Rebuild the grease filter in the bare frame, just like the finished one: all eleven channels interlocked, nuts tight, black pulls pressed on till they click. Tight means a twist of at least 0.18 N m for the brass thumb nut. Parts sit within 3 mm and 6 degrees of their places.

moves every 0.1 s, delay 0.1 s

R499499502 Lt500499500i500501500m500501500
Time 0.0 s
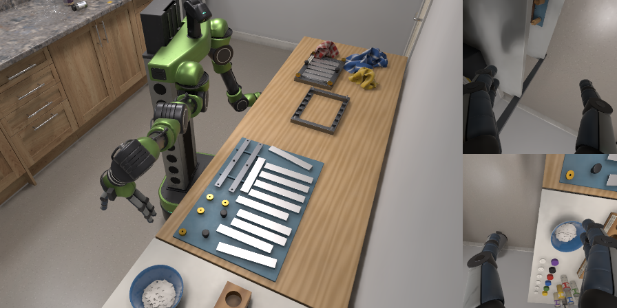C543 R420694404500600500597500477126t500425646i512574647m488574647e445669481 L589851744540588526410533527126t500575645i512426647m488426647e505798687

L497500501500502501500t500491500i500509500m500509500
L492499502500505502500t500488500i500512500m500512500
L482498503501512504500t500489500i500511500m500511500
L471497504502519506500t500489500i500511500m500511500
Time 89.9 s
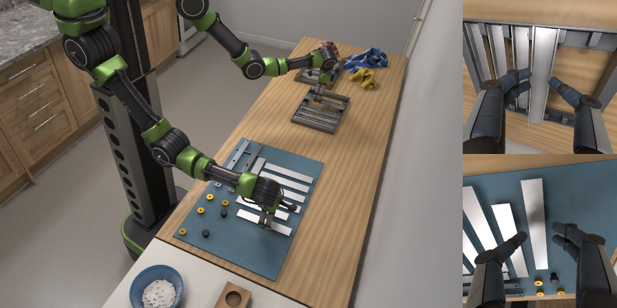C543 R528740429500600500456500410039t500471645i512527647m488527647e445681457 L604740610490598481545521586026t500523644i512479646m488479646e516681589

R499502500 L499501499498500498500
R500505501 L499503499497499497500
R500511502 L498506500496499496500
R501515503 L497507500
R500516502
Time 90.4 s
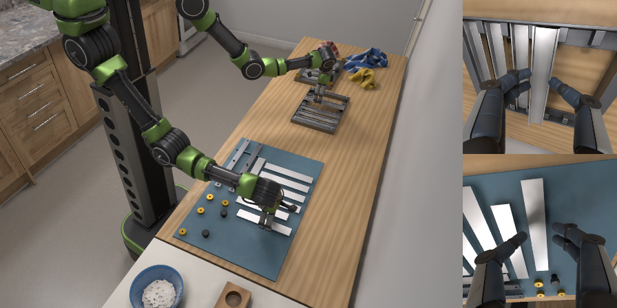C543 R528741429500600500456500410039t500471645i512527647m488527647e445681457 L604741610492597479545522586026t500523644i512479646m488479646e515682589

R500514502 L497503500
R499510501 L497502500500500500500
R499507501500500500500 L497501500501500501500
L498502500502500502500
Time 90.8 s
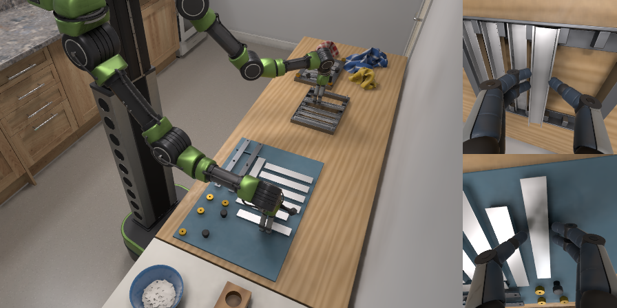C543 R529746430500600500456500410039t500471645i512527647m488527647e446681457 L604743610493597478545523586026t500523644i512479646m488479646e514683590

L499501500502500503500
L499502500503500502500
L499501500504500500500
L499502499506500498500
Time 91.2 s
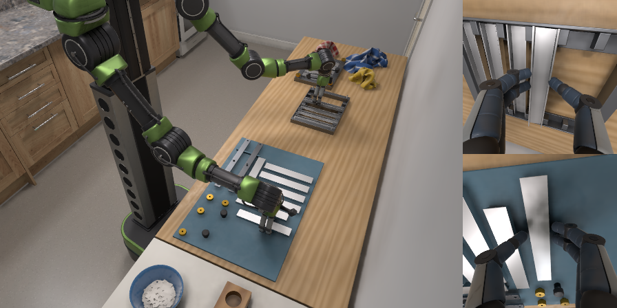C543 R529747430500600500456500410039t500471645i512527647m488527647e446680457 L604744610491597479545523586026t500523644i512479646m488479646e516682589

R498500499 L498503499507500496500
L498505499507500496500
L498506499
Ri500501500m500501500 L499506499
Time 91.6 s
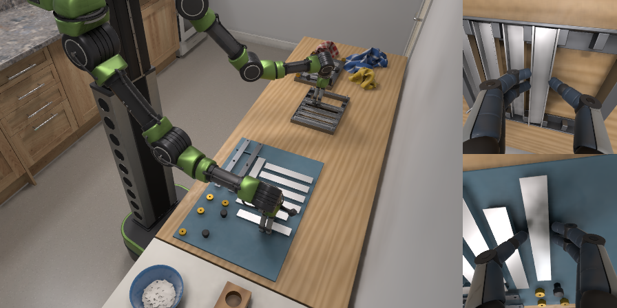C543 R529747430500600500456500410038t500471645i512527647m488527647e446680457 L603745610493599486545516588026t500522644i512479647m488479646e514684588

L499505500
Rm500502500
hold
Lt500487496i500514495m500513496
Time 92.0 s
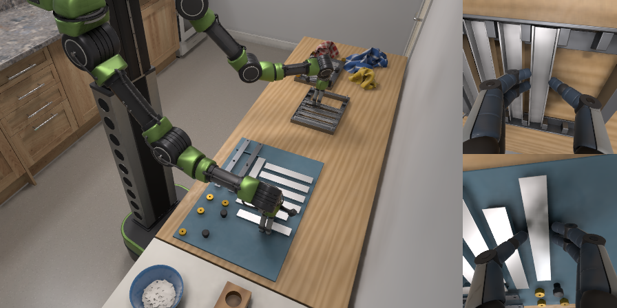C543 R529747430500600500456500410039t500471645i512527646m488527646e446680457 L604747610494599488546513588026t500522644i512479647m488479646e513684587

Rt500503500i500497500m500497500 Lt500490497i500511496m500510497
Rt500504500i500496500m500496500 Lt500497499i500504499m500503499
Lt500501500i500499500m500499500
Rt500504500i500496500m500496500 Lt500502500i500498500m500498500
Rt500504500i500496500m500496500 Lt500502500i500498500m500498500
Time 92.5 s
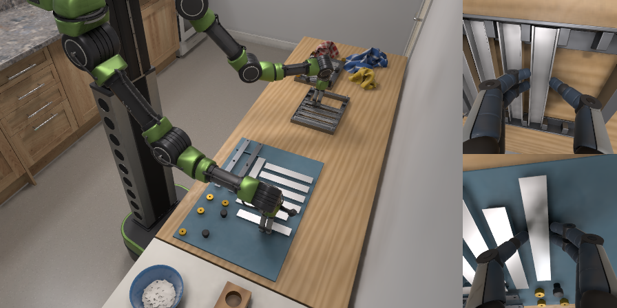C543 R529747430500600500456500410033t500474645i512524646m488525646e446680457 L604747610494599488546513588029t500523644i512478647m488477647e513684587

Ri500496500m500496500 Lt500502500
Rt500500501i500499500m500500501 Lt500501500
Rt500506499i500496499m500496499 Lt500499500i500499500m500499500
Rt500512496i500491497m500492497 Lt500499500i500498500
